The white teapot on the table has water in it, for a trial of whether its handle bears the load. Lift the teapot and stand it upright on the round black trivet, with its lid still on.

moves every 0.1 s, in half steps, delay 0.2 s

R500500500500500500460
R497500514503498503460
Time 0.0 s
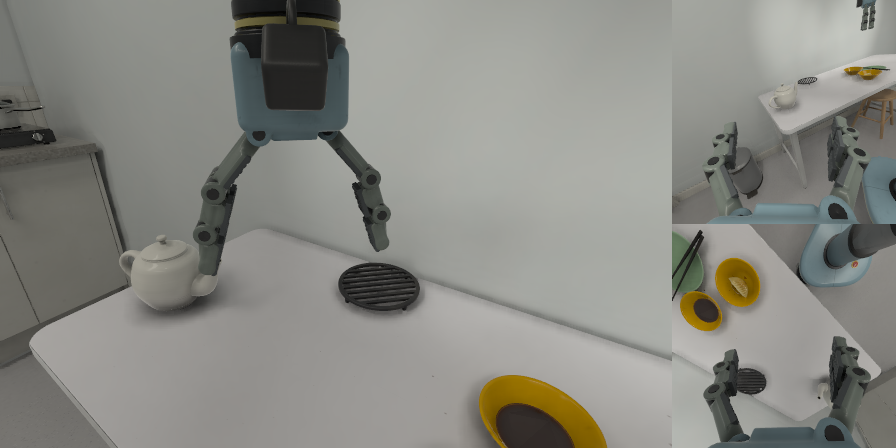C524 R490531310501600500402501483104e550454262 L300549327584510554550525417104e296507241

R490500536507494506460
R480502563509490512460
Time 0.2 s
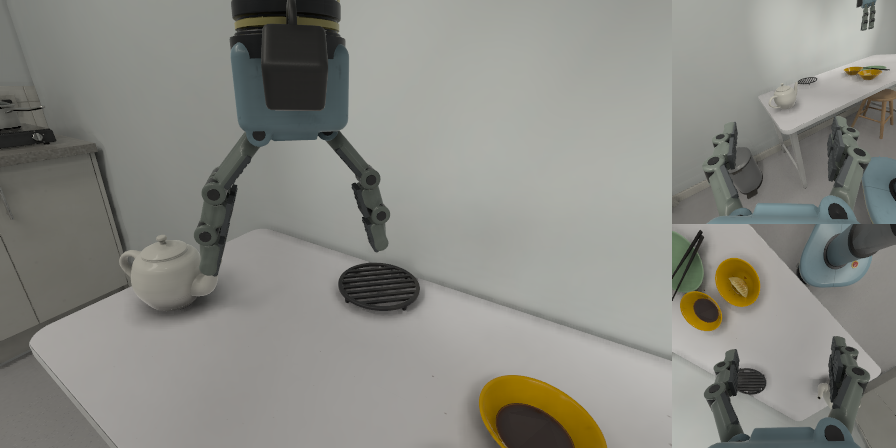C524 R490531311501600500402501482099e550454262 L300549327584510554550525417104e296507241

R469504584512488515460
R462504599513484517460
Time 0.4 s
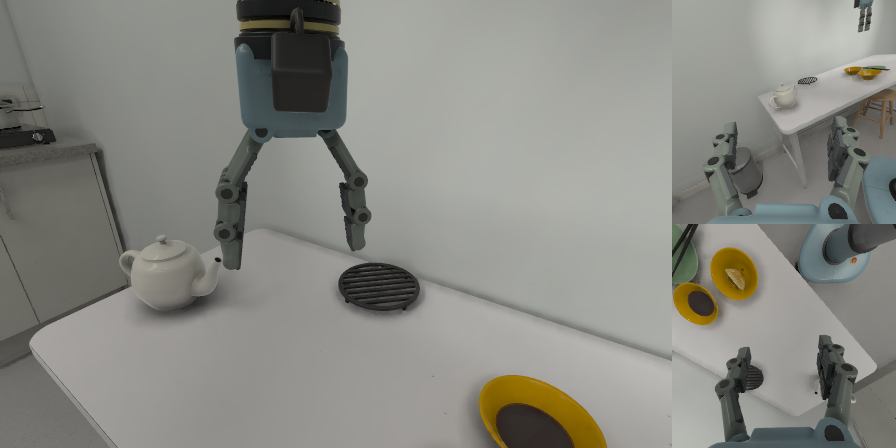C524 R488531317496600503402497479067e545472257 L300549327584510554550525417104e296507241

R459502604514482516460
R460500606514482516462
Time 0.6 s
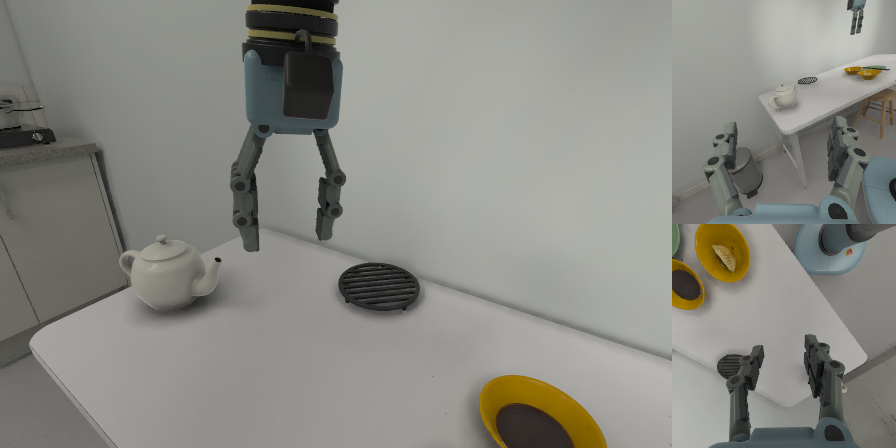C524 R485531324491599506404493475045e541481257 L300549327584510554550525417104e296507241

R460500606514484514500
R457500605513484512500
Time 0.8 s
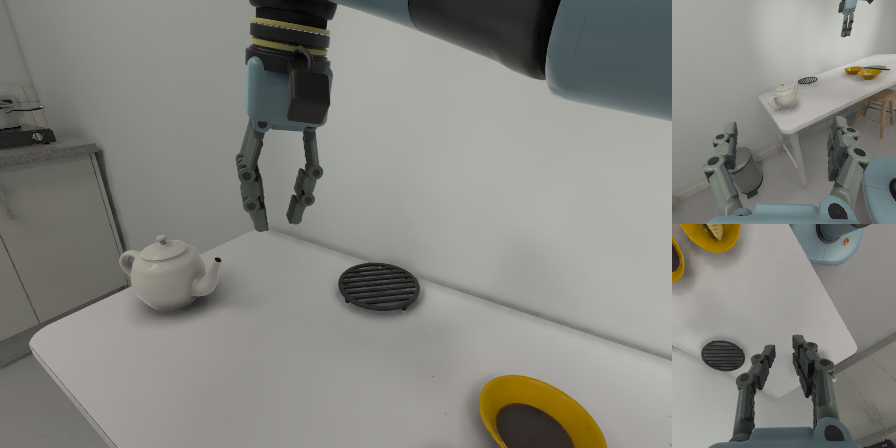C524 R481532335484598509406488468016e530494261 L300549327584510554550525417104e296507241

R457500605513482512500
R457498603512482510500
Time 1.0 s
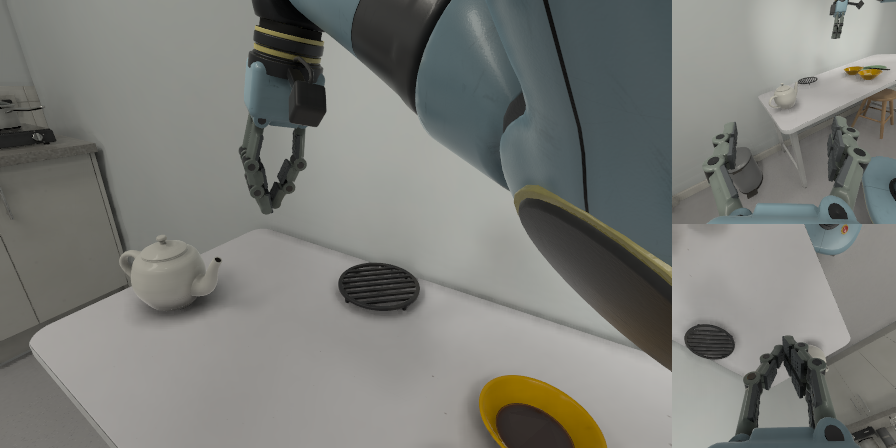C524 R477532346478597512409484462000e520502268 L300549327584510554550525417104e296507241

R457498603512484510500
R454498602512484509500
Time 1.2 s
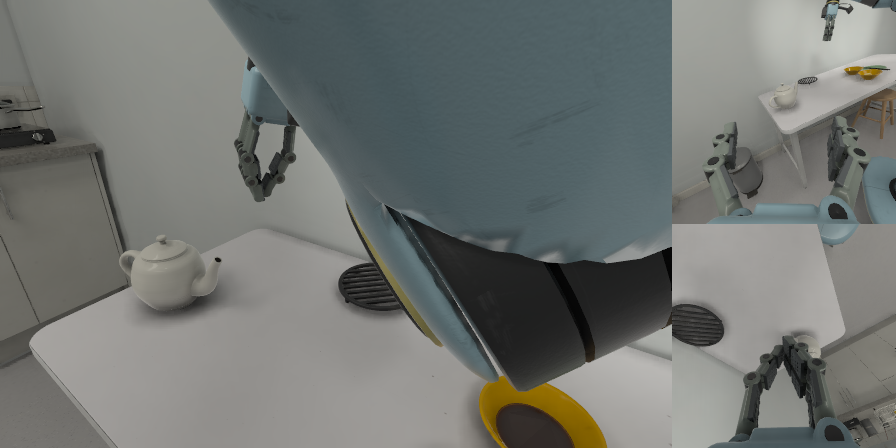C524 R472532357472595514413481455000e511507276 L300549327584510554550525417104e296507241

R454496602510482509500
R454496600509482507500
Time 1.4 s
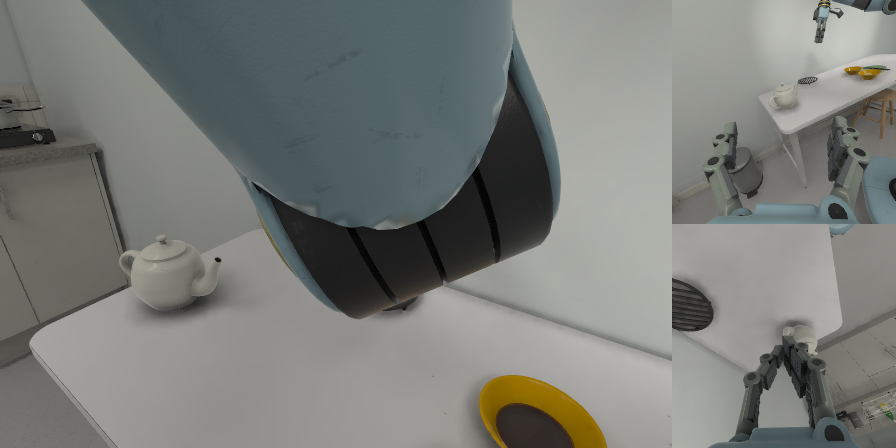C524 R468532368468593515416479449000e502508284 L300549327584510554550525417104e296507241

R454496600511482507500
R454494600512484504500
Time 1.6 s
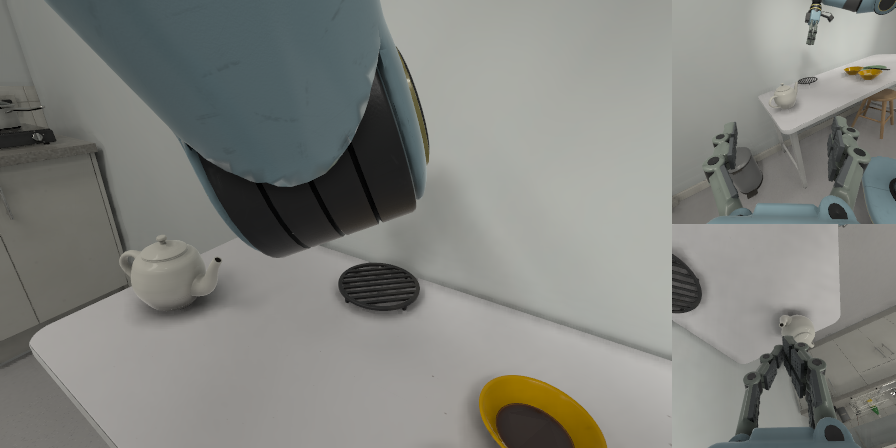C524 R463531378463592515421478443000e493506292 L300549327584510554550525417104e296507241

R454492600512484504500
R453492598512484504500
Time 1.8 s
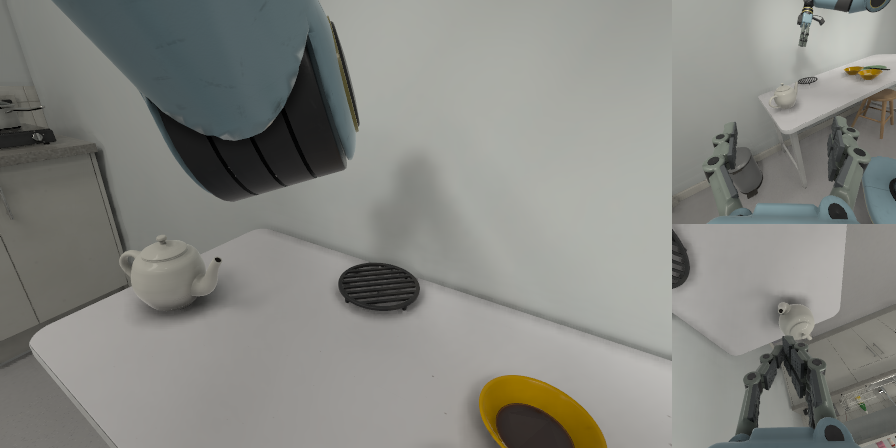C524 R458531388460590515426477437000e486503301 L300549327584510554550525417104e296507241

R451492594514484503500
R459492581513486502500
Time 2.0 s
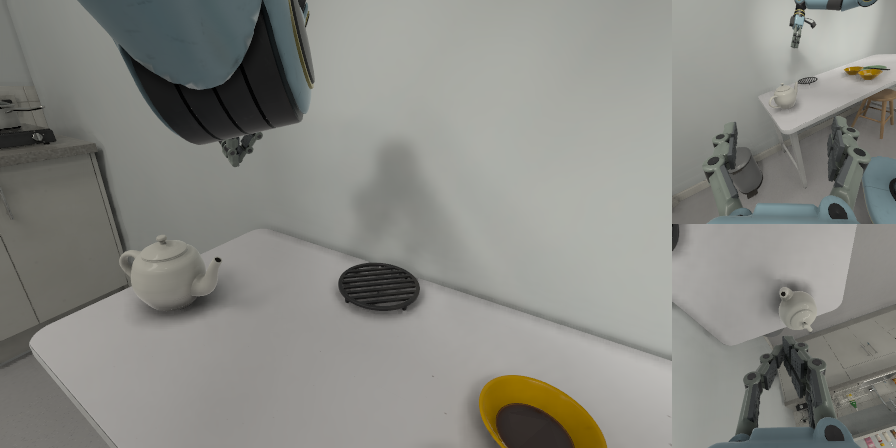C524 R453531399457589515430478432000e480496309 L300549327584510554550525417104e296507241

R467492561511490500500
R481494537508496499500
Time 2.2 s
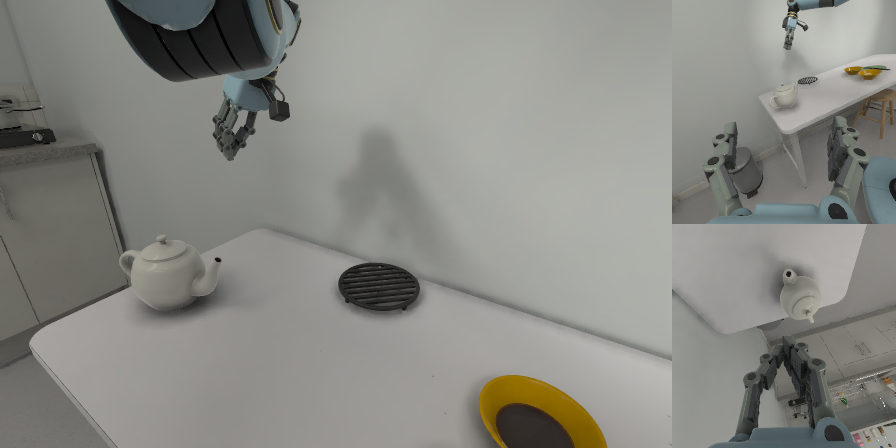C524 R446530410454587516436480426000e472482320 L300549327584510554550525417104e296507241

R494496517
hold
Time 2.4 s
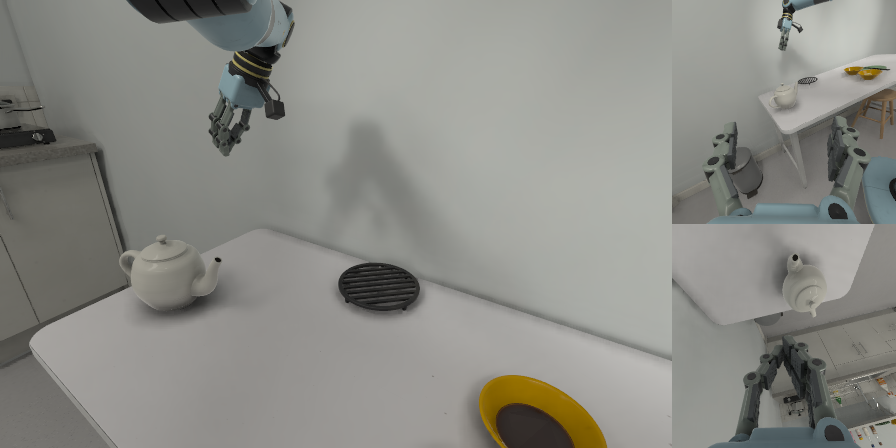C524 R444529414453587517438482424000e469475324 L300549327584510554550525417104e296507241

R503498501
hold
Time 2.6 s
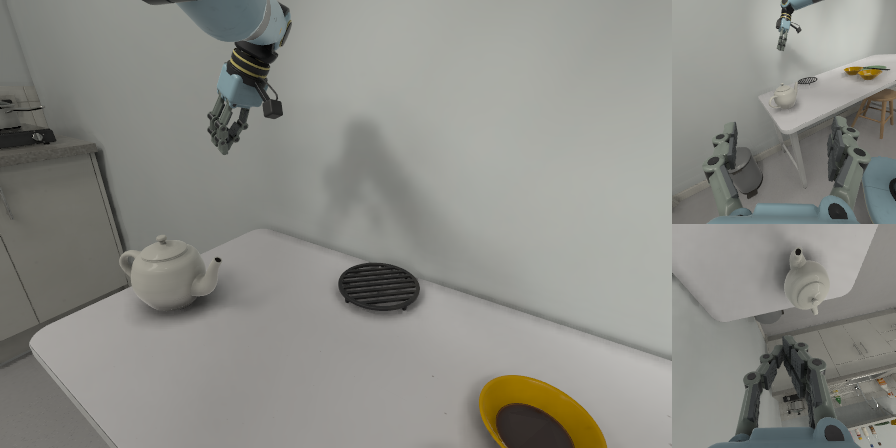C524 R444529415454587518437483424000e469474325 L300549327584510554550525417104e296507241

hold
R502502499
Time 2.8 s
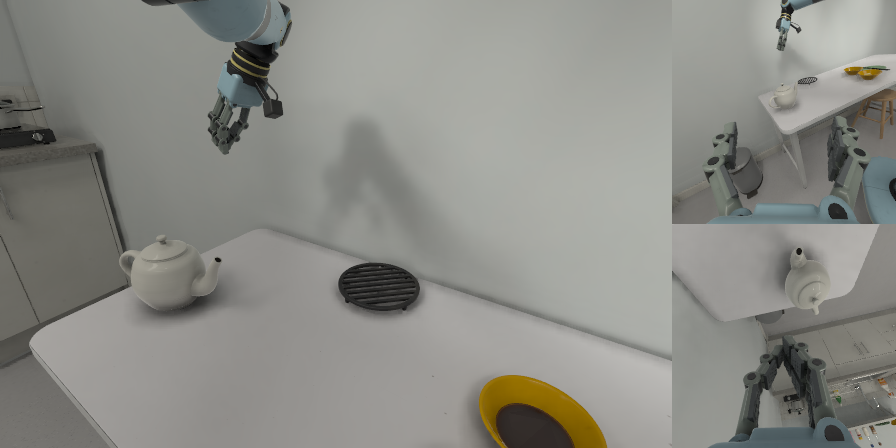C524 R444529415454587519437483424000e469475324 L300549327584510554550525417104e296507241

R502508499e502510499 L502508499e500510500
R500518500e502520499 L502518499e499520498
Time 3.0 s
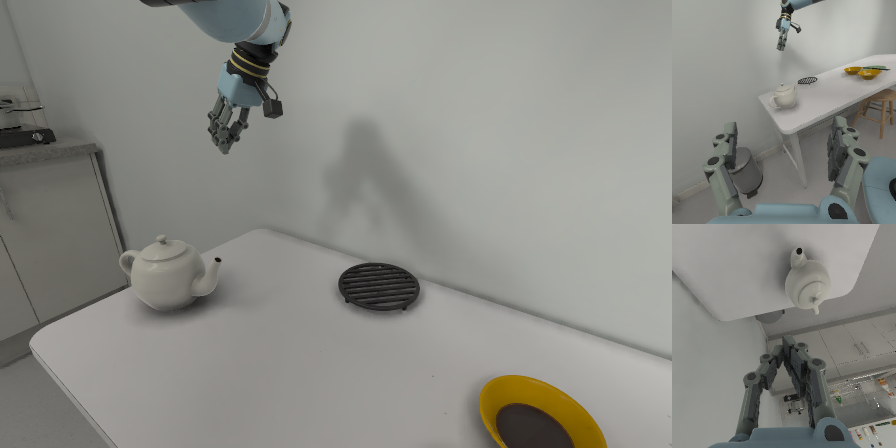C524 R444529415454587519437483424000e469475324 L300549327584510554550525417104e296507241

R499530498e500532500 L500528500e499530498
R499536498e500538500 L497536499e500536500
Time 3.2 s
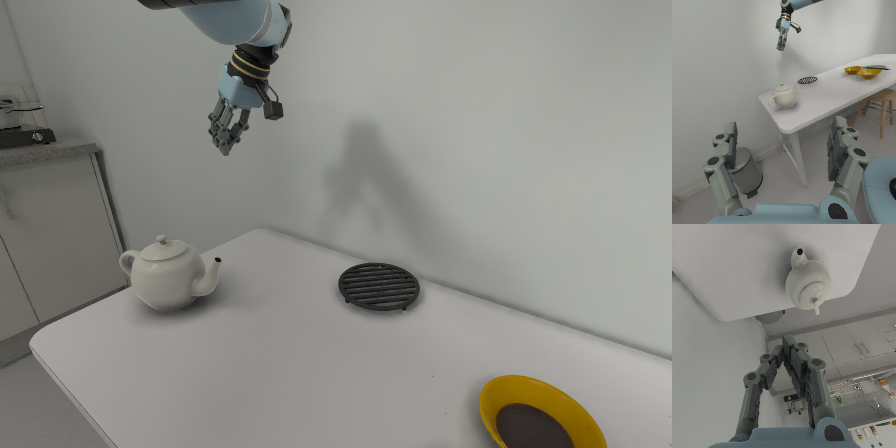C524 R444530415454587519437483424000e469475324 L300550327584510554550525417104e296507241

R499544498e500542500 L499544498e501540504
R500552500e501540502 L502552499e503542509
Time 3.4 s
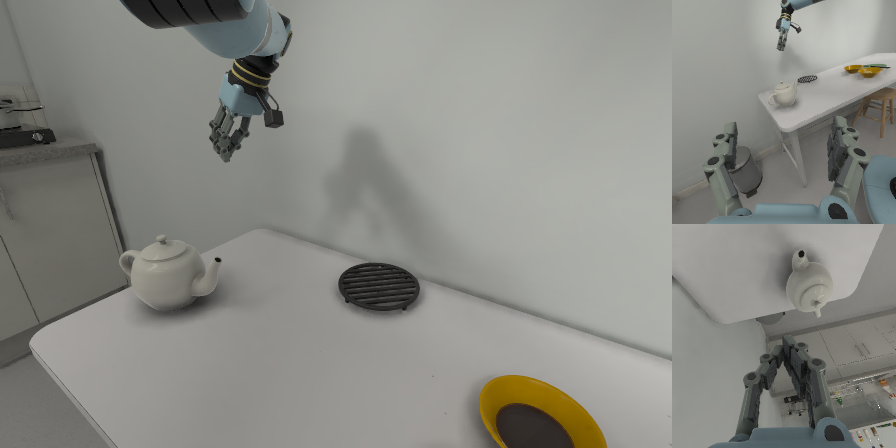C524 R444534415454587519437483424000e469478324 L300554327584510554550525417104e296510241

R500548500e501542502 L500548500e502542506
R500544500e502544499 L500546500e501544502
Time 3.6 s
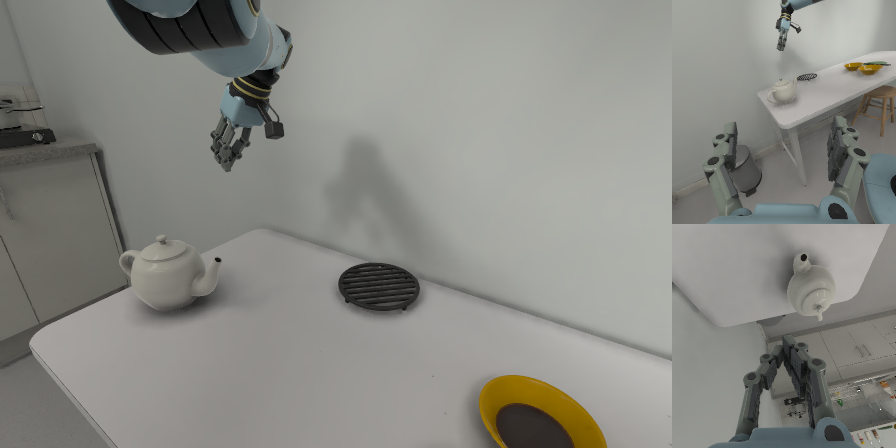C524 R444539415454587519437483424000e469483324 L300559326584510554550525417104e297514241

R502540499e502546499 L500542500e499542498
R502542499e502546499 L502542499e500544500
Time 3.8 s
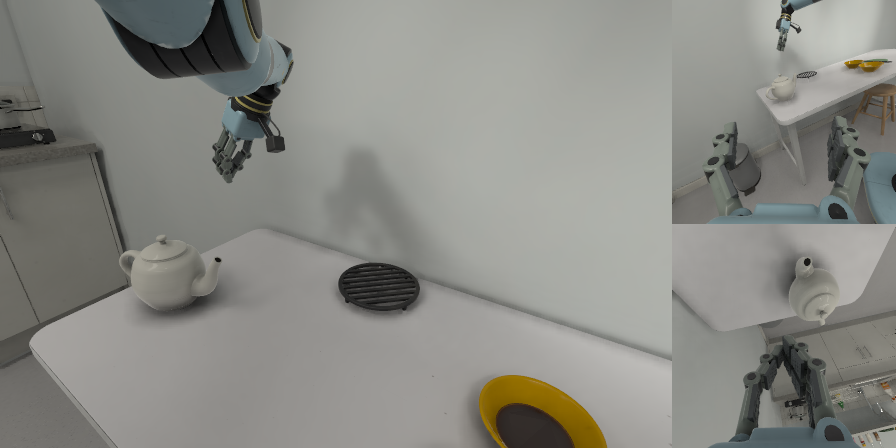C524 R444544415454587519437483424000e469487324 L300564327584510554550525417104e297519242

R500540500e502546499 L500538500e499544496
R499542498e502548499 L499540498e499544496
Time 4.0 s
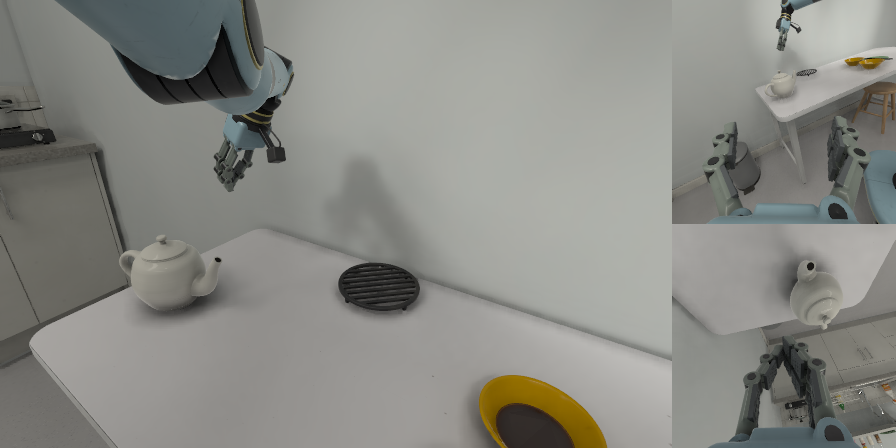C524 R444549415454587519437483424000e469492324 L300569327584510554550525417104e297523243

R499540498e502548499 L499540498e499542496
R501544497e502546499 L499544498e500542500
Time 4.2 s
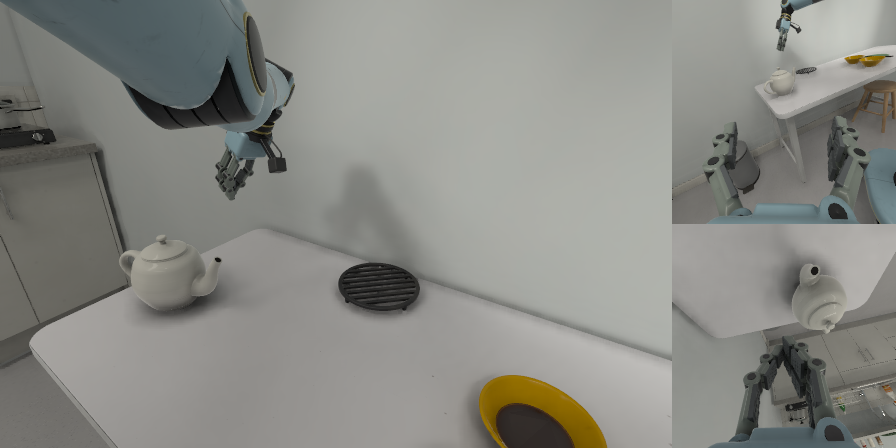C524 R444553415454587519437483424000e469497324 L300573327584510554550525417104e297528242

R502542499e503544501 L500542500e500542500
R500540500e503546501 L500540500e499542498
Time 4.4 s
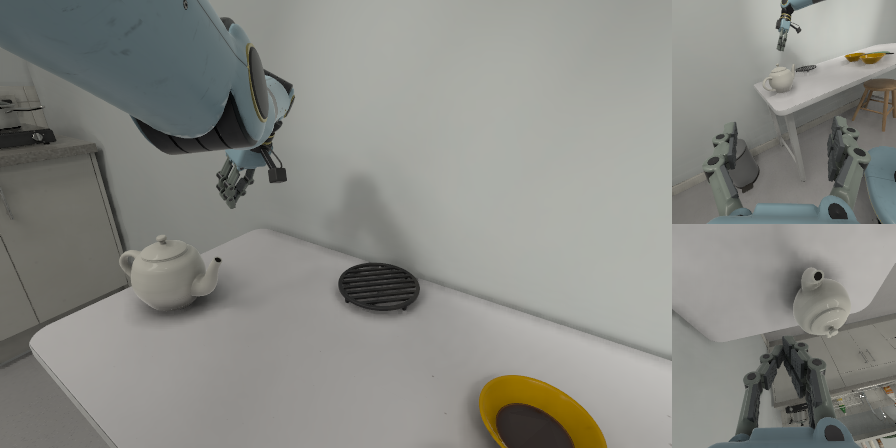C524 R444558415454587519437483424000e469502324 L300577326584510554550525417104e297532242

R500536500e502546499 L500538500e499544496
R499542498e502548499 L499542498e499544498
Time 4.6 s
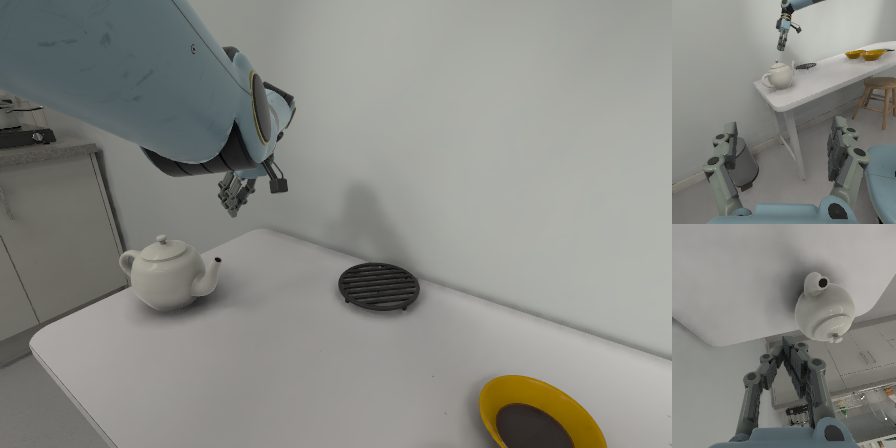C524 R444562415454587519437483424000e469507324 L300582327584510554550525417104e297537242

R500542500e502548499 L501542497e499544496
R500542500e503548501 L502542499e499544498
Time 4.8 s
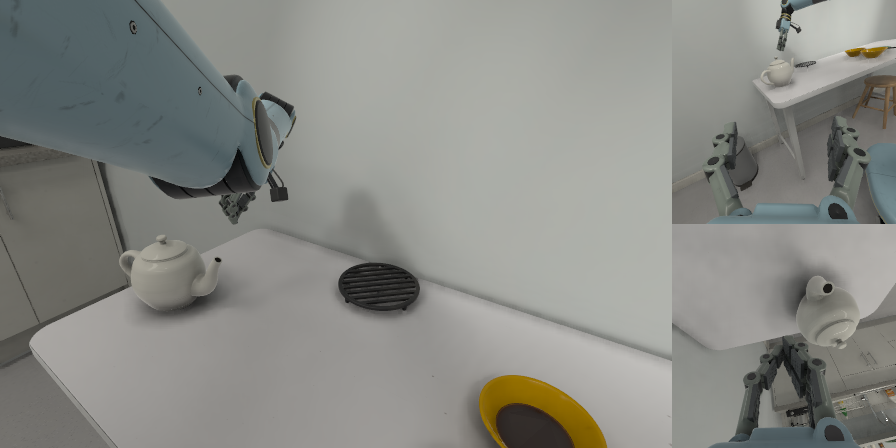C524 R444566415454587519437483424000e469512324 L300586327584510554550525417104e297541242

R502538499e503548501 L500540500e499542496
R501540497e502548499 L500540500e497542499
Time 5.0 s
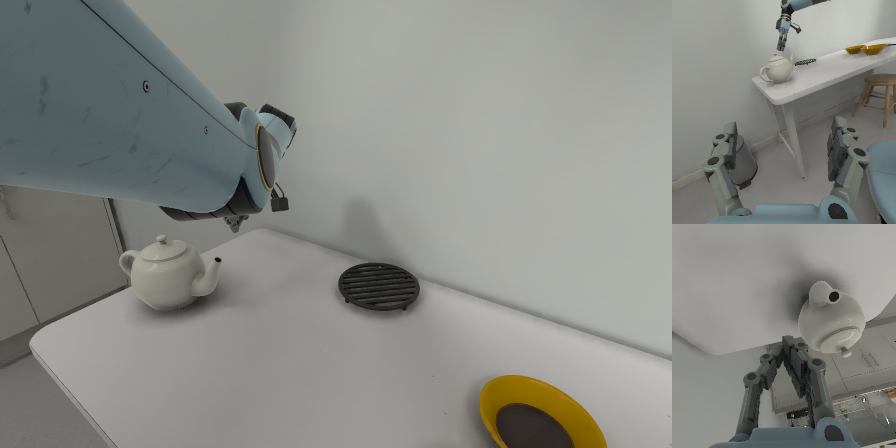C524 R444571415454587519437483424000e470517324 L300591326584510554550525417104e296546242

R500540500e503548501 L499540498e499542498
R499540498e503548501 L500540500e499542496
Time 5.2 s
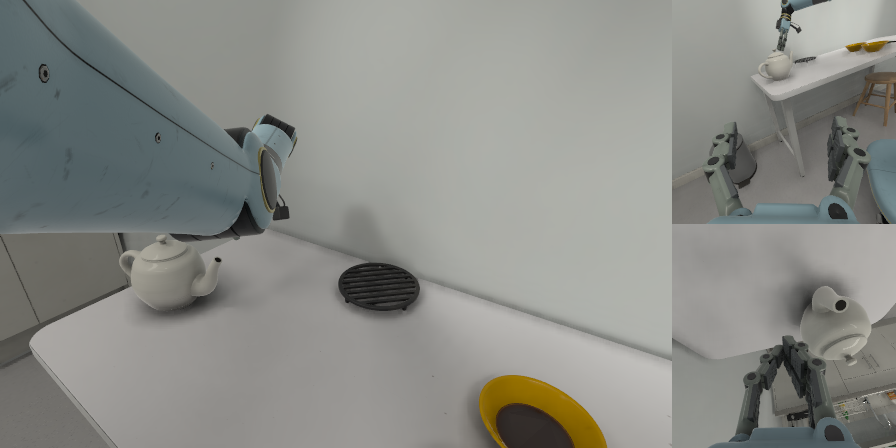C524 R444575415454587519437483424000e470522324 L300595327584510554550525417104e296550242

R499540498e503550501 L500540500e499542496
R500540500e503550501 L500540500e499542496
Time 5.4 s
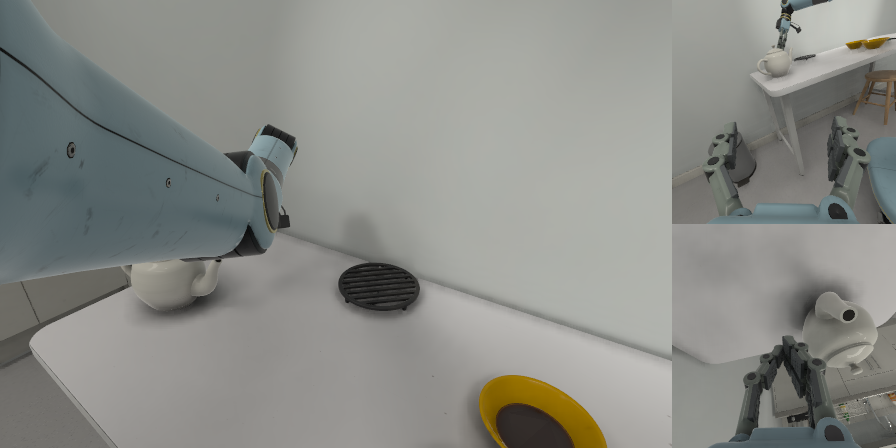C524 R444580415454587519437483424000e470527324 L300599326584510554550525417104e296554242

R500540500e503550501 L499540498e498544494
R500540500e503552501 L500540500e499544496
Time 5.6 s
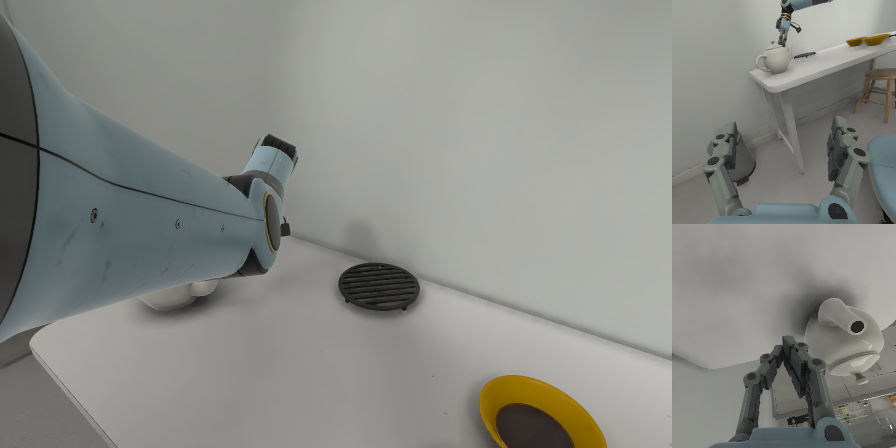C524 R444584415454587519437483424000e470532324 L300604327584510554550525417104e296559241

R501538497e503552501 L502538499e498544494
R501532497e504550501 L502530499e497542491
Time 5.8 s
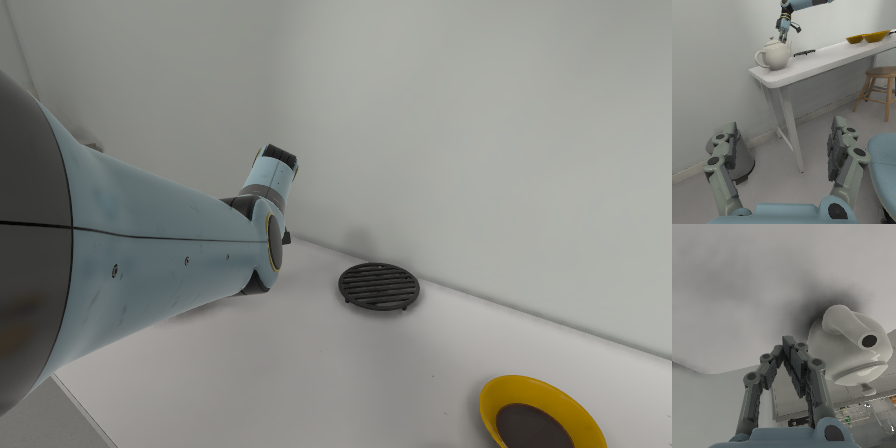C524 R444588415454587519437483424000e470538324 L300608326584510554550525417104e296563241

R500520500e503542501 L500522500e493536488
R500510500501500502500e503526501 L498512501e495522493
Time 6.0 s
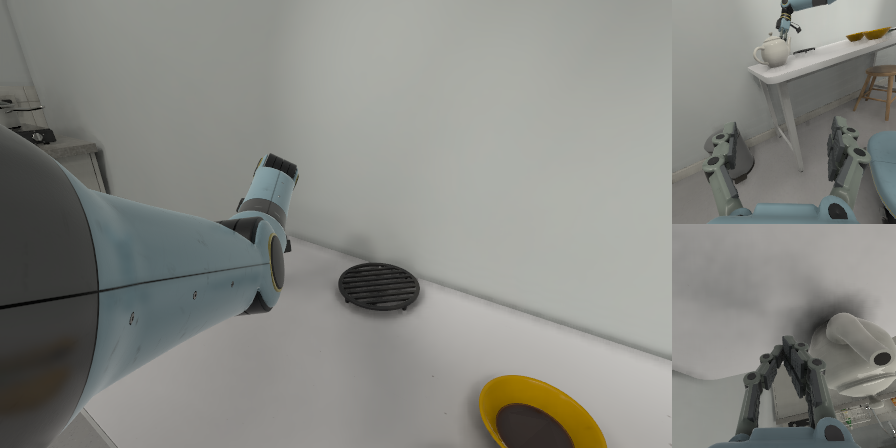C524 R444592415454587519437483424000e470543324 L300612326584510554550525417104e296568241

R500502500
hold
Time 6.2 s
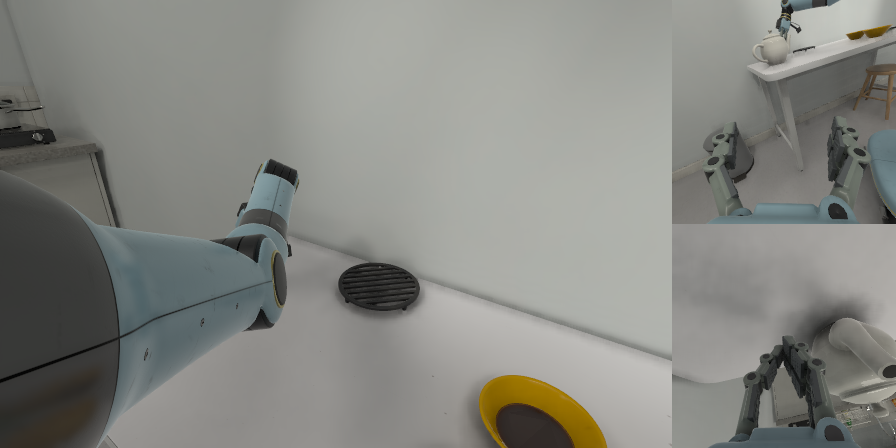C524 R444594415454587519437483424000e470548324 L300614327584510554550525417104e295572239

hold
hold
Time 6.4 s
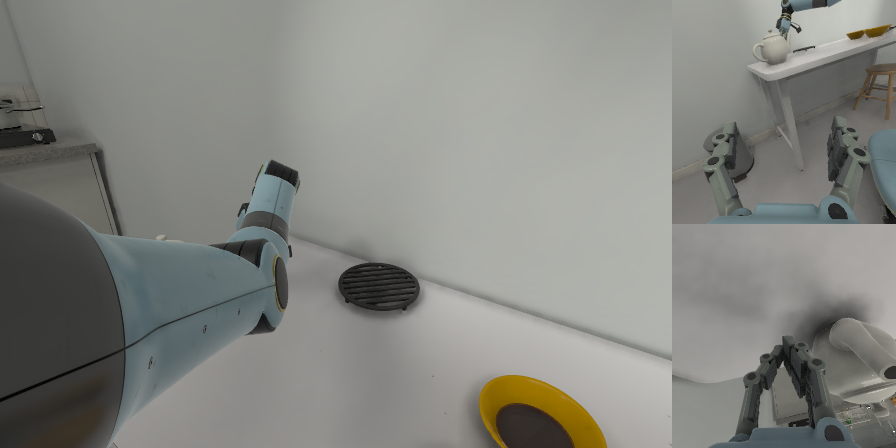C524 R444594415454587519437483424000e471549324 L300614327584510554550525417104e295573239

hold
R491504486
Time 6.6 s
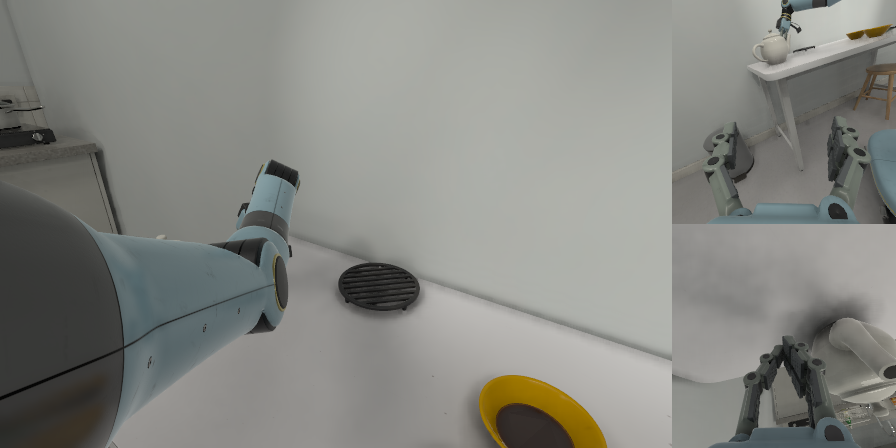C524 R444594415454587519437483424000e471549324 L300614327584510554550525417104e295573239

R482506475
R474508463
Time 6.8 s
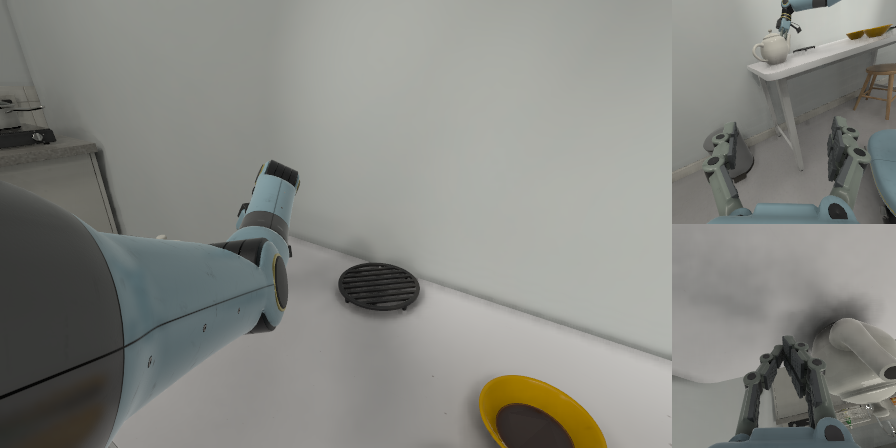C524 R444594415454587519437483424000e471549324 L300614327584510554550525417104e295573239

R474508458500498500500
R479506454504490501500
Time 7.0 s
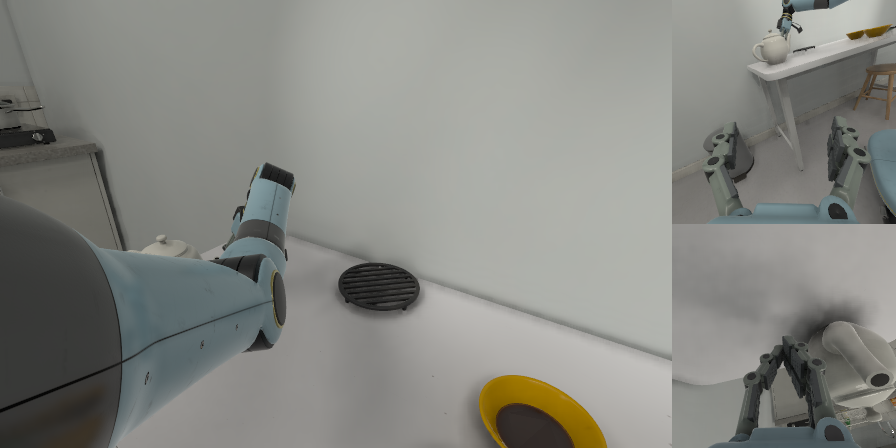C524 R441595412454587519437483424000e470553322 L300614327584510554550525417104e295573239

R486502450509482501500
R490502448511476502500
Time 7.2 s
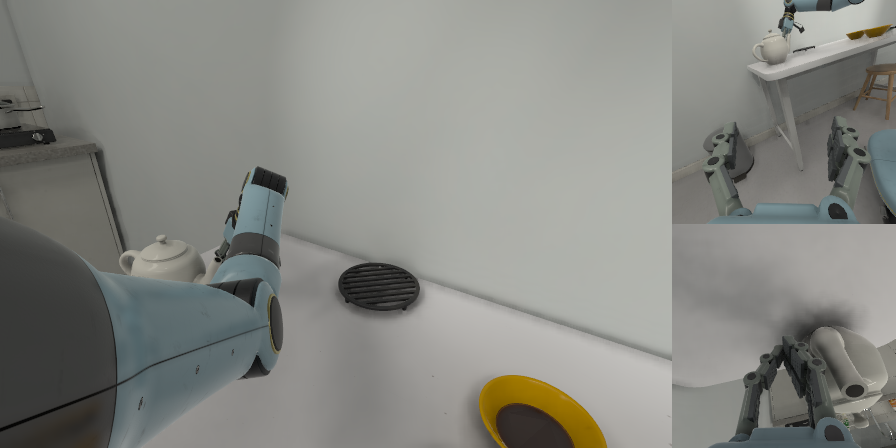C524 R439596407454587519438484423000e470558318 L300614327584510554550525417104e295573239

R489502447511474502500
R485502448514474503500
